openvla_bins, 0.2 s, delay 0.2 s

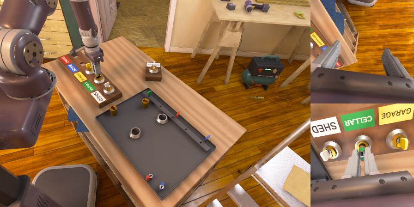R -304 -172 967, -8 65 75, -67 -60 45, 14. L -632 -218 728, -7 65 76, -99 4 -13, 94. Base. Camera 1555, 7 -65 -76

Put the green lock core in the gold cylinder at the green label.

128 130 131 128 128 128 16 128 128 128 128 128 128 255 128 128 128
